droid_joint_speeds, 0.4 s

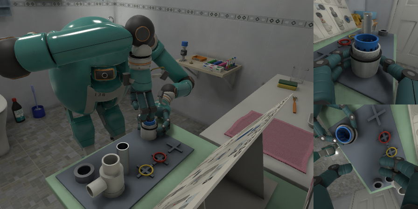R joints 120 53 -65 93 -80 101 -99, 525 -86 937, -1 2 -100, 98 -22 -1, 48, tips 0 -33 130, 12 32 131, -12 32 131. L joints 46 47 -35 129 -149 30 -73, 478 -14 832, 53 -82 -20, -84 -55 1, 50, tips 0 33 145, 12 -34 146, -12 -34 146. Torso joints 353. Camera 966 -380 1254, -69 55 -47, 61 79 4

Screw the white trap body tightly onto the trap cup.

[-0.07, 0.22, 0.06, -0.40, -0.09, 0.11, -1.33, 0.61, 0.000, 0.000, 0.000, 0.000, 0.000, 0.000, 0.000, 0.000, 0.000, 0.00, 0.00, 0.00, 0.00, 0.00, 0.00, 0.00, 0.72, 0.000, 0.000, 0.000, 0.000, 0.000, 0.000, 0.000, 0.000, 0.000, 0.000]
